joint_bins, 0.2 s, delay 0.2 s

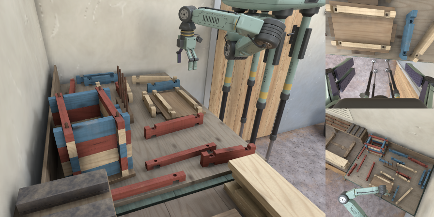R joints -66 111 65 128 -122 -96 -62, 553 -27 984, 0 1 -100, -10 -100 -1, 120. Torso joints 617. Base. Camera 1238 874 1340, -46 -75 -47, -85 52 1

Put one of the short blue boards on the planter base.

157 123 142 120 142 131 117 255 128 128 128 128
